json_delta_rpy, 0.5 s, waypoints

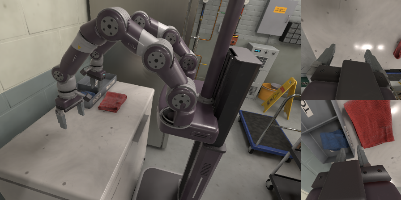R 550 -82 970, 10 -5 -99, -98 17 -11, 38. L 499 224 978, 0 0 -100, -17 -99 0, 94. Base. Camera 82 728 1484, 14 -83 -54, -97 -23 10

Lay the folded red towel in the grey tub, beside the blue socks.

{"right": {"position": {"x": -41.1, "y": 20.3, "z": -8.6}, "rotation": {"roll": -0.7, "pitch": 0.4, "yaw": -14.3}, "grip": 0.50}, "left": {"position": {"x": 0.0, "y": 0.1, "z": 0.0}, "rotation": {"roll": -0.1, "pitch": 0.0, "yaw": 0.0}}}
